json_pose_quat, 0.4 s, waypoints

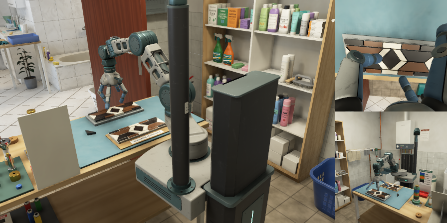R 674 -59 945, 0 0 -100, 73 69 0, 61, tips 0 -40 157, 120 0 141, 0 40 157, -120 0 141. Base. Camera -563 653 1510, 68 -60 -42, -67 -74 -3
{"arm": {"position": [0.674, -0.059, 0.945], "rotation": [0.001, 0.396, 0.918, 0.000], "gripper": 0.061, "thumb": [0.000, -0.040, 0.157], "index": [0.120, 0.000, 0.141], "middle": [0.000, 0.040, 0.157], "ring": [-0.120, 0.000, 0.141]}, "base": [0.000, 0.000, 0.000]}

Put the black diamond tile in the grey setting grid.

{"arm": {"position": [0.673, -0.060, 0.995], "rotation": [0.000, 0.396, 0.918, -0.001], "gripper": 0.062, "thumb": [0.000, -0.041, 0.157], "index": [0.124, 0.000, 0.138], "middle": [0.000, 0.041, 0.157], "ring": [-0.124, 0.000, 0.138]}}
